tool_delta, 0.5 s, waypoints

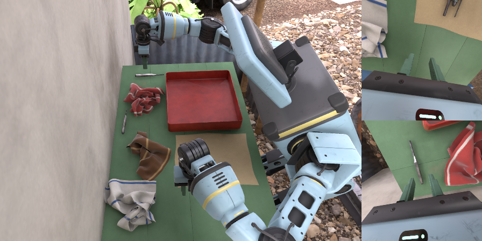R -175 887 1205, -2 100 -1, 6 -1 -100, 36. L 36 872 492, 0 100 1, 100 0 5, 40. Base. Camera 974, 0 73 68, 100 0 0

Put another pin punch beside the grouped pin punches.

R498495514500487500500 L500500500 B500500500
